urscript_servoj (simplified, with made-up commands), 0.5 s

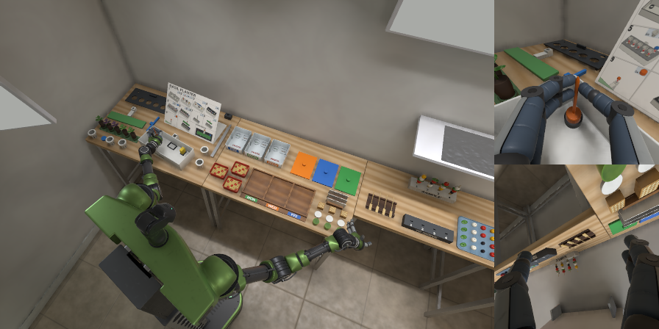R joints 27 38 64 -21 -57 -80, 782 -556 131, 76 3 -64, 15 96 23, 126, tips 0 -75 146, 12 74 147, -12 74 147. L joints 60 33 51 81 -44 11, 545 860 100, 53 81 -24, 84 -55 -1, 3, tips 0 11 146, 12 -10 147, -12 -10 147. Torso joints 642. Base. Camera -22 -441 1694, 41 34 -85, 64 -77 0
right: servoj([0.4716, 0.6700, 1.1235, -0.3750, -0.9911, -1.4032])
right: rq_move(0)
right: set_thumb([0.000, -0.075, 0.146])
right: set_index([0.012, 0.074, 0.147])
right: set_middle([-0.012, 0.074, 0.147])
left: servoj([1.0498, 0.5769, 0.8861, 1.4098, -0.7669, 0.1936])
left: rq_move(248)
left: set_thumb([0.000, 0.011, 0.146])
left: set_index([0.012, -0.010, 0.147])
left: set_middle([-0.012, -0.010, 0.147])
set_torso([0.642])
set_base([0.000, 0.000, 0.0000])

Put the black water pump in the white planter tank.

left: rq_move(204)
left: set_thumb([0.000, 0.021, 0.146])
left: set_index([0.012, -0.021, 0.146])
left: set_middle([-0.012, -0.021, 0.147])
